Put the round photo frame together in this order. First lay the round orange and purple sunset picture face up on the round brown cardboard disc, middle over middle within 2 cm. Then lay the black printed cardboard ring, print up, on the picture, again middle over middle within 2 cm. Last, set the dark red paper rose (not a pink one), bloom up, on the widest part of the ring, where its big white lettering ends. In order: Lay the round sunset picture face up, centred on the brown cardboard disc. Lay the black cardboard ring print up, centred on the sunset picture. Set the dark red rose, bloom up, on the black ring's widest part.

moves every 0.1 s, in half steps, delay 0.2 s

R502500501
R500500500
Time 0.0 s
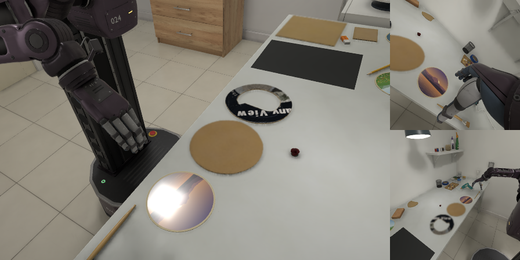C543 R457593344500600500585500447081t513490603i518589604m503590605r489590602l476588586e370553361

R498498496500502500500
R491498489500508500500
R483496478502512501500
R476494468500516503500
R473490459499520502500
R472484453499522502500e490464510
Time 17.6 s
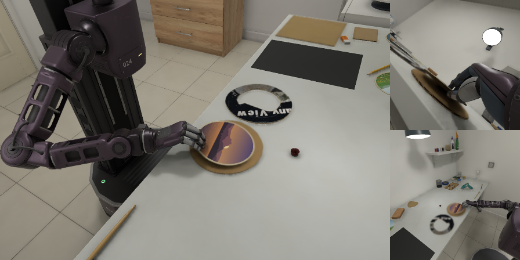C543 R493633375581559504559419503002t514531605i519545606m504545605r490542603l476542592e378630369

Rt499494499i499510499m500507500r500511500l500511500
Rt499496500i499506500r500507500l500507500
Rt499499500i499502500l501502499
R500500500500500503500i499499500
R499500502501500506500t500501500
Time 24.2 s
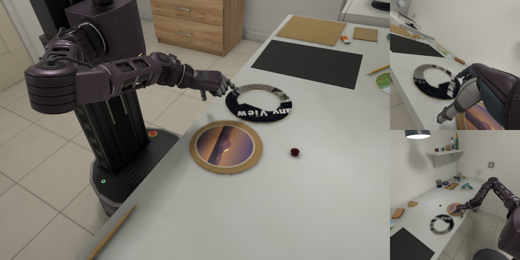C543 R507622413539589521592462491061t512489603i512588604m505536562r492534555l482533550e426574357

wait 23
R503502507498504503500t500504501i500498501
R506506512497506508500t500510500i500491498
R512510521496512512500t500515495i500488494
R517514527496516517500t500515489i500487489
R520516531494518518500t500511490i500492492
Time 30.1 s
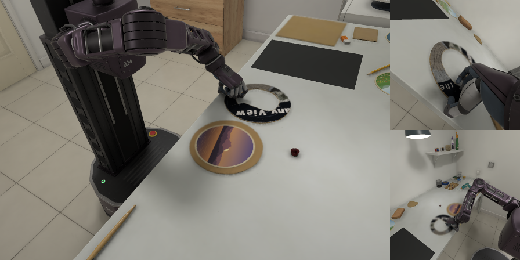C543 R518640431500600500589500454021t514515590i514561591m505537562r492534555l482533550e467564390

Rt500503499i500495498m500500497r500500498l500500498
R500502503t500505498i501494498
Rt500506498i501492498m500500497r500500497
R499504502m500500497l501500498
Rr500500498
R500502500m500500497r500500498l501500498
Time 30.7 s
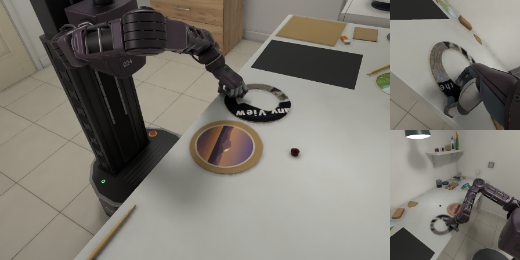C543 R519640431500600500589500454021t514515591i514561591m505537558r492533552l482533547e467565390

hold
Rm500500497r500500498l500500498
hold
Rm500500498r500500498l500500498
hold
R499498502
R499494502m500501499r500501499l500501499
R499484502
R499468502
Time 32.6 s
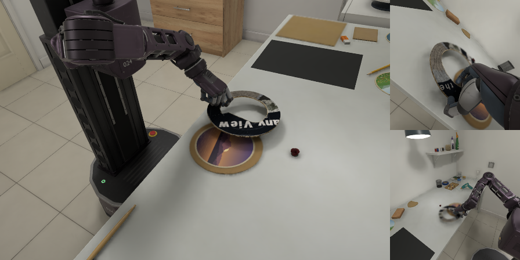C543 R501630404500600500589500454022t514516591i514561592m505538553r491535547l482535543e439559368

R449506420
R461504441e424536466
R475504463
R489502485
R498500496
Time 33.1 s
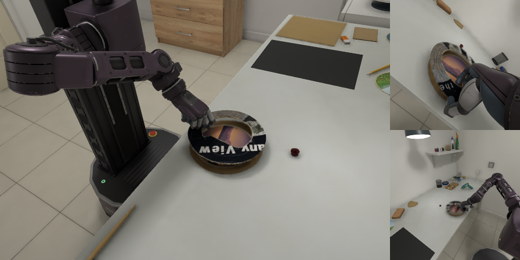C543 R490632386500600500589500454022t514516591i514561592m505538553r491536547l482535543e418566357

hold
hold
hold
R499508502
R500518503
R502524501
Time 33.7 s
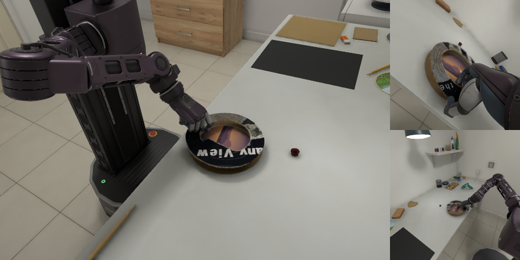C543 R490632385500600500589500454022t514516591i514561592m505538553r491536547l482535543e418566357

R502524501
R499520502
R499516502t499504499i501494498
Rt500501500i501498500
R500504503t500499500i500501500
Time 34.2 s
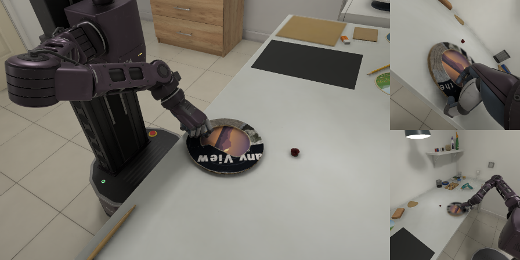C543 R490638385500600500589500454022t514516591i514561592m505538553r491536547l482535543e419569356

R500500503t499497500i499504500
Rt499495500i499506500
Rt498495500i499507500m500499504r500500501l500499501
Rt499497500m500500505r500499505l500498504
Rm500500505r500500504l500499503
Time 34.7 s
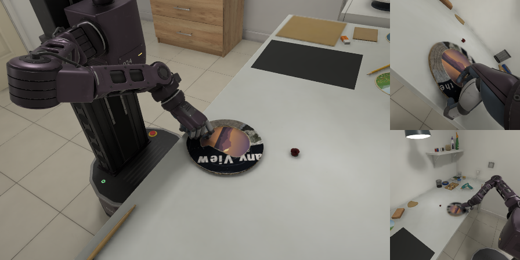C543 R490638385500600500589500454028t513511591i513567592m505537553r491536548l482535543e419570356

Ri500500499m500500505r500499503
Rm500500504r500500502l500500501
Rt501500500m500499504l500500502
Rr500500502
hold
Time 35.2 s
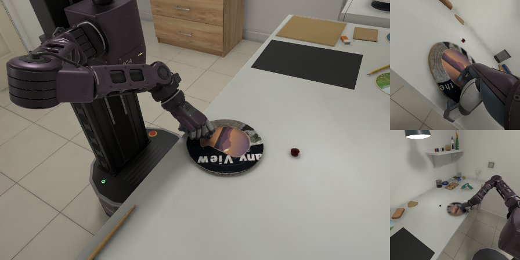C543 R490638385500600500589500454030t512510591i513568591m505537562r491535553l481533547e419570356

Rr500500502l501500501
R500492503
R500480503l501500501
R504458501r500499501
R511438498
R533434492l500499501
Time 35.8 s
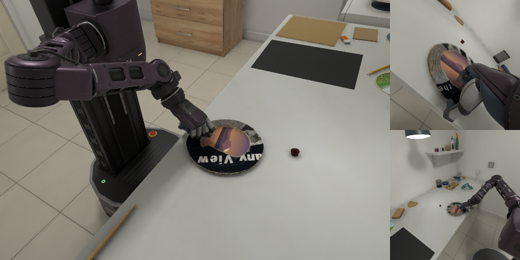C543 R490634385500600500589500454030t513510591i513568591m505536562r492535555l482533549e418568357

R564452482e533468519
R592478474e560480523
R609494472
R612502470
R616504467
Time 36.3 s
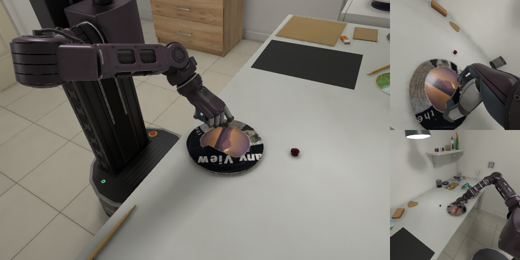C543 R507625380499600500589501454030t513510591i513568591m505536562r492534555l482533550e428562361

R614506468
R616506467
R611506468
R604504471
R586504475
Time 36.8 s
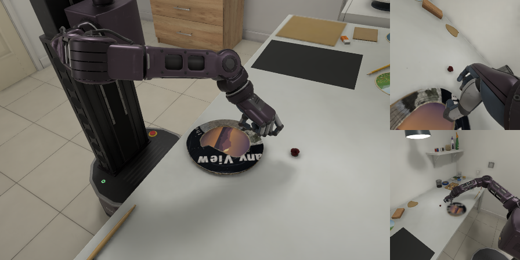C543 R535626372499600501589501454030t513510591i513568591m505536562r492534555l482533550e449568370

R560504484
R533502492
R512502496
hold
R499500502498500499500
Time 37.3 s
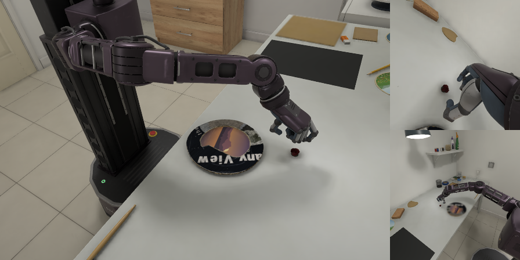C543 R549626368499600500589501454030t513510591i513568591m505536562r492534555l482533550e461575378

hold
hold
R506508499
R512520496
R517532497
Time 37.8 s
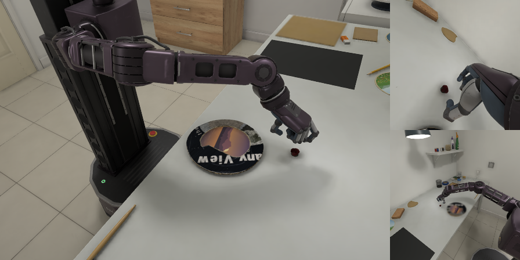C543 R549627368500600500589500454030t513510591i513568591m505536562r492534555l482533550e461575378

R518538498
R513540499
R507534500
R500528500
R499524502
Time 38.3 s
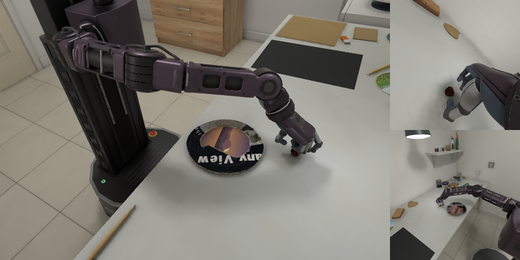C543 R553636367500600500589500454030t513510591i513568591m505536562r492534555l482533550e465582382

R499514502
hold
hold
R498498503500498500500
hold
hold
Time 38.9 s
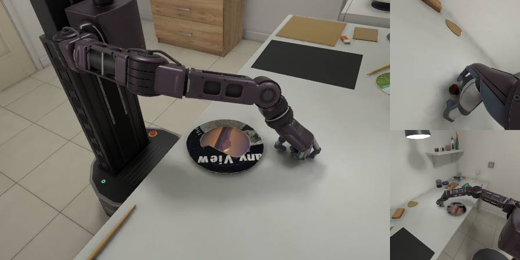C543 R553639366500600500589500454030t513510591i513568591m505536562r492534555l482533550e465584381

hold
Rt500503499i500496500
R500500503
Ri500499500
Rt500502500i500501500m500500499r500500499l500500499
Rt500501500i500499500l501500500
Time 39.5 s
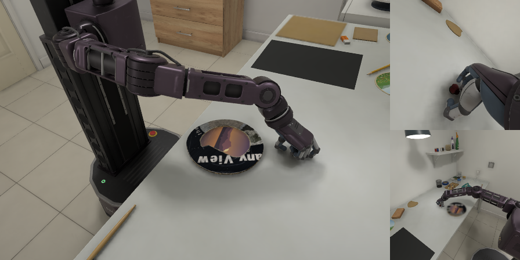C543 R553640367500600500589500455026t513513590i513566591m505536562r492534555l482533550e465584381

Rl500500499
Rt501508500i501493500m500500501r500500501l500500501
Rt501504500i501495500
Ri501495500
Ri500496500
Rt500501500
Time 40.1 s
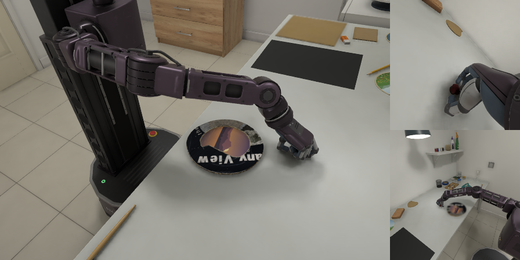C543 R553640367500600500589500455018t514518590i514560591m505536562r492534556l482533550e465584381

Rt500503500
Rt500504500i500499500
Rt500500499i500499500m500500499r500500499l501500499
Rt500499500
R499494502t500499500i500498500m500500498r500500498
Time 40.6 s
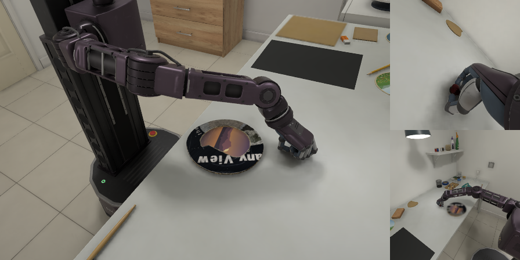C543 R553640367500600500589500455014t514521590i514557591m505536562r492534556l482533550e465584381

R499488502l500501499
R499474502
R500458503t500501500
R490444503
R472436502i500499500
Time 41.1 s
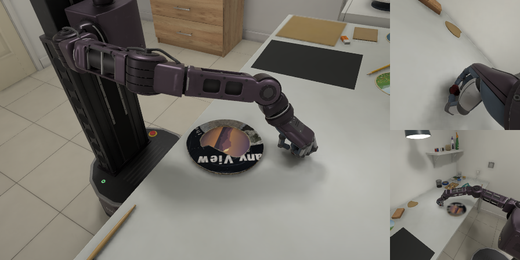C543 R553635367500600500589500455014t514519590i514556592m505536561r492534554l482533549e465582381

R442448498t500501500e442440454
R412476496
R391500498i500498499
R384510498
R384510498502502501500
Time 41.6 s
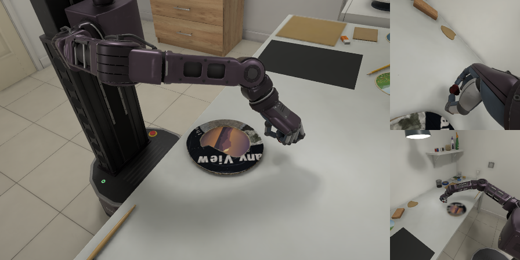C543 R537626366500600499589499454013t514520591i514556592m505536561r492534554l482533549e450570370

R384512498
R385510499t500501499i500499500
R394510498
R412508499
R440506499
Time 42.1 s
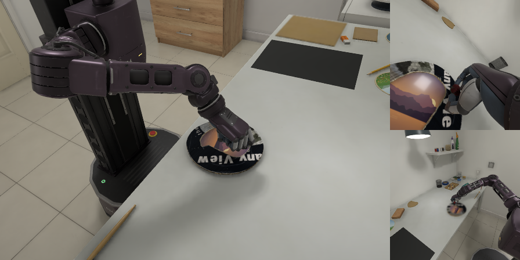C543 R509629365501600500589499454013t514521590i514555591m505536560r492534554l482533549e425567358

R467504501
hold
hold
R499500502500500500500
hold
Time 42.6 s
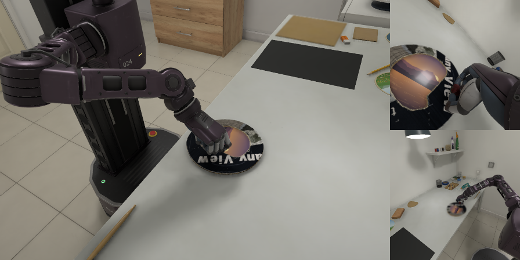C543 R501630365500600500589500454013t514521590i514555591m505536560r492534554l482533549e417569356

hold
R497508505
R494520505e497504498
R491526506e497506498
R492526504
R495524504
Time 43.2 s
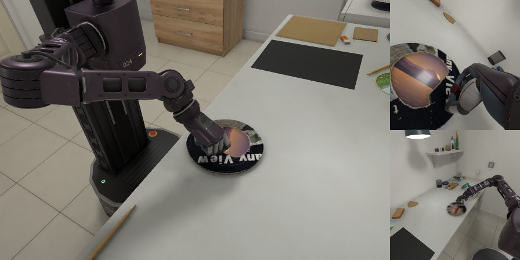C543 R500633365500600500589500454013t514521590i514555591m505536560r492534554l482533549e416569356

R499518502
R499510502i500499500
Rt500499500i500501500
R500500503t500496500i500503500
Rt499494501i499506500
